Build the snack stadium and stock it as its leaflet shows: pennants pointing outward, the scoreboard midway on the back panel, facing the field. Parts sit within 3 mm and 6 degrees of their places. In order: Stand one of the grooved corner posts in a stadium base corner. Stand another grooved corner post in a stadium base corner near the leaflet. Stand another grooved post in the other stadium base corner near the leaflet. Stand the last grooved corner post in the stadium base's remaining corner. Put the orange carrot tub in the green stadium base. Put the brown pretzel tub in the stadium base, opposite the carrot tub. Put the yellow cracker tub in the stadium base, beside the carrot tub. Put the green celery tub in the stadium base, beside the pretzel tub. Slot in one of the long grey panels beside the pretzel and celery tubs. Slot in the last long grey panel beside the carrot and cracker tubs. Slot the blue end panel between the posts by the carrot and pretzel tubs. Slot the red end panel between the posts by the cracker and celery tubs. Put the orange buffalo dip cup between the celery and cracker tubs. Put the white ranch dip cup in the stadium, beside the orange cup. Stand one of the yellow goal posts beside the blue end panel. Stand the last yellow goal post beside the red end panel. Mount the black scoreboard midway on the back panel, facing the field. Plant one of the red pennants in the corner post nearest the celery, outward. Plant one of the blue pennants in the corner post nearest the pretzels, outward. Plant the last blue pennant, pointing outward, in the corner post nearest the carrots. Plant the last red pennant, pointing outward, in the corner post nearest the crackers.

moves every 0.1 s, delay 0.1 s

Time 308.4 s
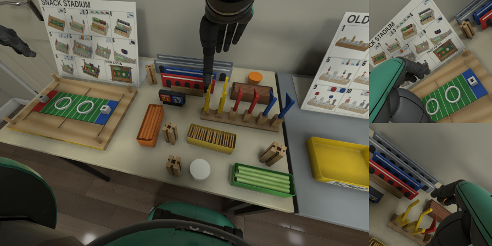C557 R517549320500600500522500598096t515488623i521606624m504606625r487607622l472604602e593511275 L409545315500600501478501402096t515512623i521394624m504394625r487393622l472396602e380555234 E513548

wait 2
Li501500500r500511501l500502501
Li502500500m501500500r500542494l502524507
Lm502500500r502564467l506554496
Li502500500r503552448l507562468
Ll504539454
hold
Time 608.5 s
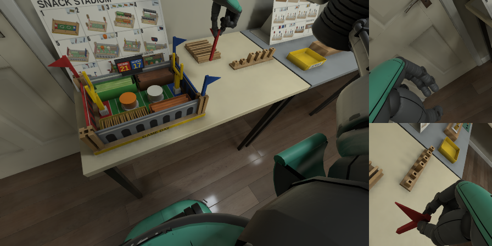C556 R539561389502600497588500547000t522538624i521559626m507543574r490540566l478539560e577518318 L372541258503600500544499410022t515472624i524435626m506435626r490460566l479461559e395526159 E474548

R473492452500482500500
R470496449500481500500e516497493
R470499448499480500500e513497494
R470499449499480501500e508492495
R470500448499481501500e504489496 Le500501500
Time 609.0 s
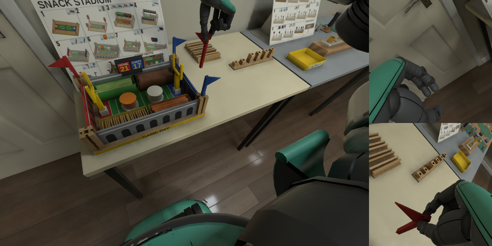C556 R524558365502600499569499573000t522538624i521559626m507543574r490540566l478539560e585517315 L372542258503600500544499410022t515472624i524435626m506435626r490460566l479461559e395526160 E474548

R469498448500481500500e500486497
R469501447499480500500e495488499
R469499449499480500500e493487500
R470499448499480500500e488486501
R469500448499480500500e484484502
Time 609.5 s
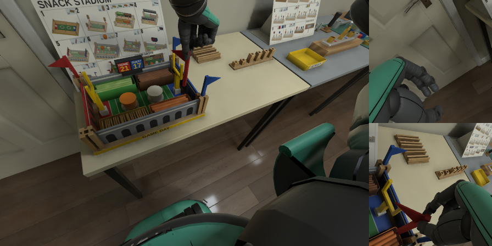C556 R509557339502600500540499592000t522538624i521559626m507543574r490540566l478539560e582510315 L372542258503600500544499410022t515472624i524435626m506435626r490460566l479461559e395526160 E474548

R466499450499480501500e476480501
R463499453499480501500e471481502
R459500456499480500500e464485504
R455499460499480500500e459487504
R451500466499480500500e457491504
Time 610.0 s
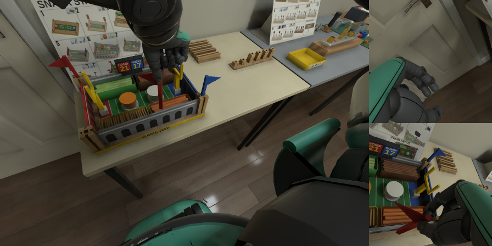C556 R490556316502600501506499600000t522538624i521559626m507543574r490540566l478539560e566501316 L372541258503600500544499410022t515472624i524435626m506435626r490460566l479461559e395526160 E474548

R448499471499480501500e454494501
R445499477499481501500e455497500
R443499482499482501500e456498497
R442500486499482501500e456501495
R443499488500483501500
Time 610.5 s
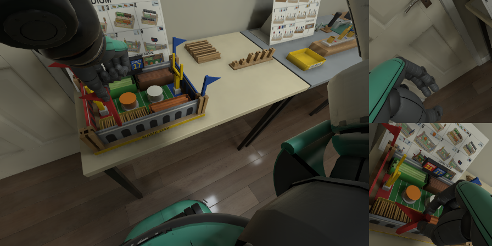C556 R463556303502600501474500596000t522538624i521559626m507543574r490540566l478539560e543499315 L372541258503600500544499410022t515472624i524435626m506435626r490460566l479461559e395526160 E474548

R453498490500486501500e466508496
R465500492500490501500e476510498
R481500496500494501500
hold
hold
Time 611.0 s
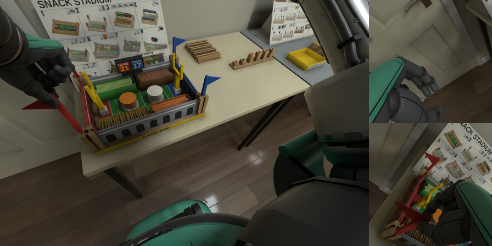C556 R445556300502600501456500590000t522538624i521559626m507543574r490540566l478539560e532501314 L372542258503600500544499410022t515472624i524435626m506435626r490460566l479461559e395526160 E474548

hold
hold
hold
R500504501502499501500
R501507503503498502500
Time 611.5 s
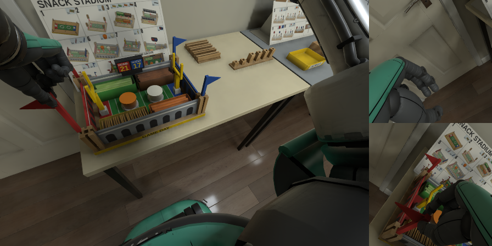C556 R445556300501600501456499590000t522538624i521559626m507543574r490540566l478539560e532501314 L372542258503600500544499410022t515472624i524435626m506435626r490460566l479461559e395526160 E474548

R502508503504498502500
R502507502503499501500
R501506501502500500500
R500505501
R500503500
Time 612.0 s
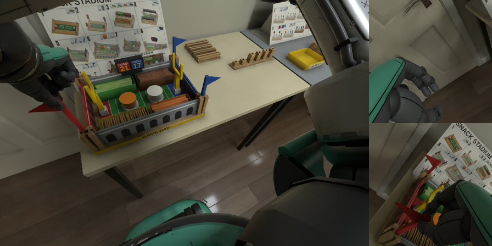C556 R445560301499600506454494589000t522538624i521559626m507543574r490540566l478539560e533502315 L372541258503600500544499410022t515472624i524435626m506435626r490460566l479461559e395526160 E474548

hold
hold
hold
R501502501
R501505501
R501507501
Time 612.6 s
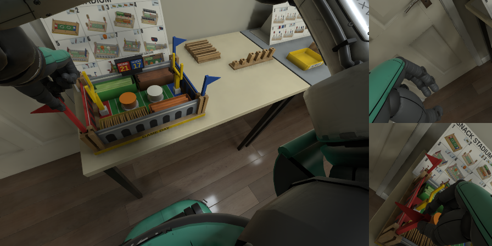C556 R446561301499600506454494589000t522538624i521559626m507543574r490540566l478539560e533503315 L372542258503600500544499410022t515472624i524435626m506435626r490460566l479461559e395526160 E474548

R501506500
R501504500
hold
R500500500
hold
R500501500
R500509500500499500500
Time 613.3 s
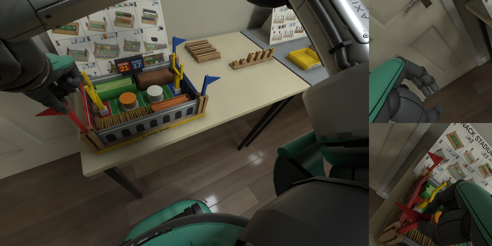C556 R446563301499600506454494589000t522538624i521559626m507543574r490540566l478539560e533504315 L372541258503600500544499410022t515472624i524435626m506435626r490460566l479461559e395526160 E474548

R500517499
R500522499
R500520500e497505501
R500513500
hold
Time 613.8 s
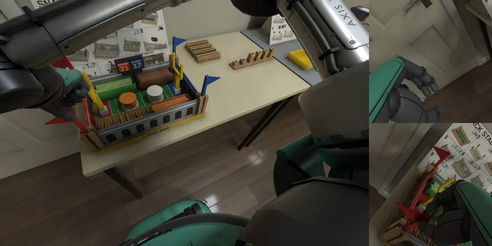C556 R446572301500600506454494588000t522538624i521559626m507543574r490540566l478539560e531507316 L372542258503600500544499410022t515472624i524435626m506435626r490460566l479461559e395526160 E474548

hold
hold
R500500500t499500500i500495498
Ri500498499
R500500500t501500500i500501500
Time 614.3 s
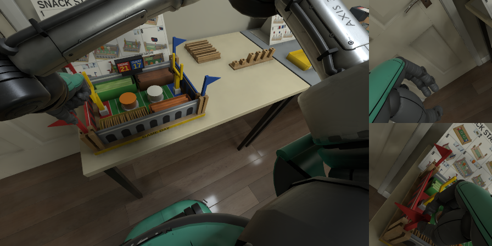C556 R446572301499600506454494588000t521537625i522558625m507543574r490540566l478539560e531507316 L372542258503600500544499410022t515472624i524435626m506435626r490460566l479461559e395526160 E474548

Rt501500499i500502500
R500499500t501499499i500503500
R500496500t500498500i500503500
R500488500t499493500i500506500
R501478501t496491500i497506500
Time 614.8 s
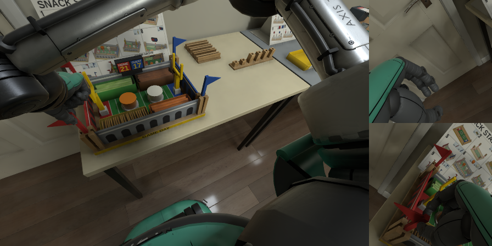C556 R446571301499600506454494588004t522534624i522563625m507543574r490540566l478539560e531507316 L372542258503600500544499410022t515472624i524435626m506435626r490460566l479461559e395526160 E474548

R503469505t495492500
R508465511t495495500i496502500
R515469523i497500500
R522476534t498499500i497500500e536494505
R526482540e540497505
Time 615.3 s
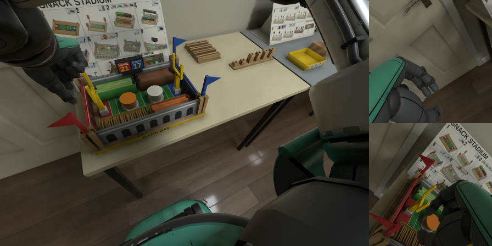C556 R451556310499600506454494588014t516526624i517567625m507543574r490540566l478539560e542502317 L372542258503600500544499410022t515472624i524435626m506435626r490460566l479461559e395526160 E474548

R525483539e538500504
R520486531i499500500e529501502
R515489522
R508494511
R502497504
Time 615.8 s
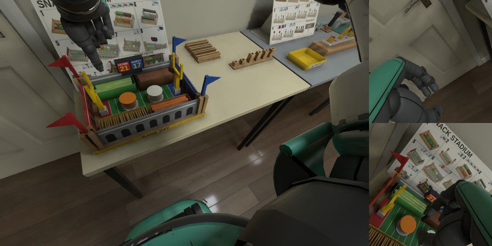C556 R460550324499600506454494588014t516526624i515568625m507543574r490540566l478539560e555503318 L372541258503600500544499410022t515472624i524435626m506435626r490460566l479461559e395526160 E474548

hold
R500500500
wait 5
R501500500
hold
hold
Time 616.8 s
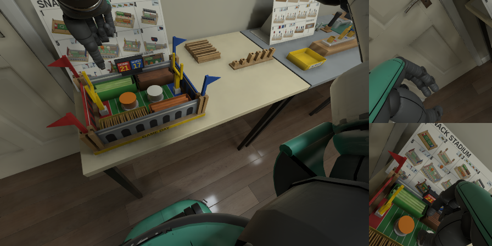C556 R461550324499600506454494588014t516526624i515568625m507543574r490540566l478539560e556503318 L372541258503600500544499410022t515472624i524435626m506435626r490460566l479461559e395526160 E474548

hold
hold
hold
hold
hold
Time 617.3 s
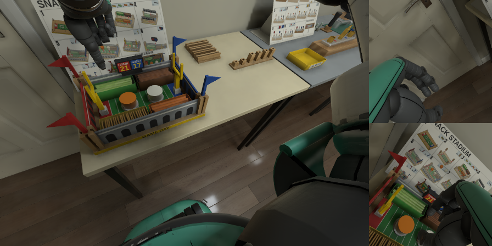C556 R461550324499600506454494588014t516526624i515568625m507543574r490540566l478539560e556503318 L372541258503600500544499410022t515472624i524435626m506435626r490460566l479461559e395526160 E474548

hold
hold
hold
hold
hold
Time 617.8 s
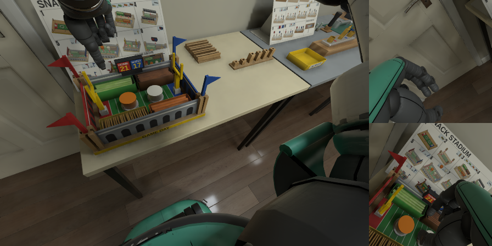C556 R461550324499600506454494588014t516526624i515568625m507543574r490540566l478539560e556503318 L372541258503600500544499410022t515472624i524435626m506435626r490460566l479461559e395526160 E474548

done
